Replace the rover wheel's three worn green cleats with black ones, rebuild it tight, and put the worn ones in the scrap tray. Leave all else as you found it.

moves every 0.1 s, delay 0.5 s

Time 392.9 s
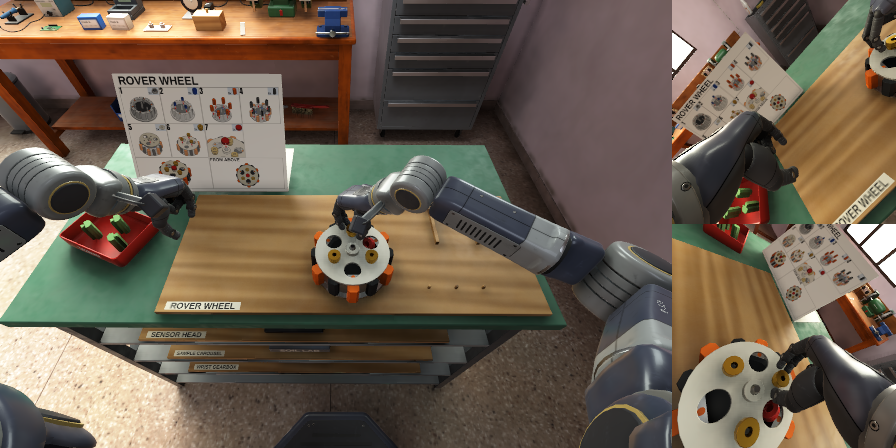C552 R509634355499600500437500578030t515524625i524569625m507569626r490539564l479538558e595590297 L427615344500600500473500404023t515480625i515427626m507456574r490460566l479461560e373567255 E500552

R501501498499552499500i500496500m500494499l500500501
R501500498499532499500t500501499i500496500m500499499
R501501497499505499500t501504499i499500500m499498499
R502500498500474499500t502512497i499497499m499493498r500500499l500500499e524497495
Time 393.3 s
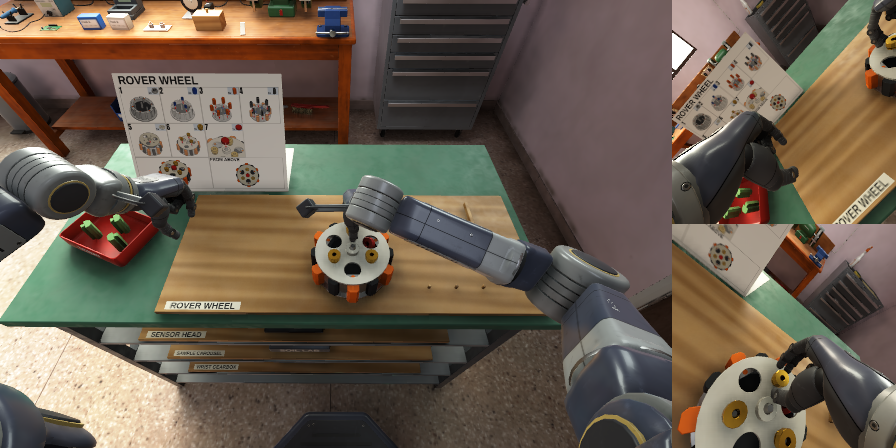C552 R509634355499600500508500600029t514525625i524569625m507569626r490540565l479539559e583597301 L427615344500600500473500404023t515480625i515427626m507456574r490460566l479461560e373567255 E500552

R502500498500451499500t503520494i499493497m499489496r500500497l501500497
R502500498500442500500t502524492i499490497m500487495e553494483
R501500499499442500500t500523492r500500497l501501497
R501500499500446500500t499522492r500500497l501500497e540488485
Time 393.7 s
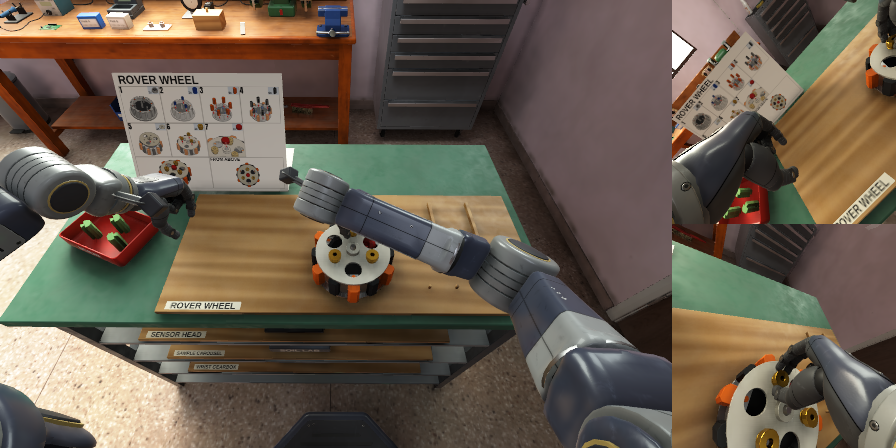C552 R509634355499600501561500579022t514529625i524564625m507566626r490540566l479539560e565599306 L427615344500600500473500404023t515480625i515427626m507456574r490460566l479461560e374567255 E500552

R501500499500449500500t498522492l500500498
R501500499500453501500r500500497l500500498
R500500499500456501500
R501499499500458501500r500500497l500501498
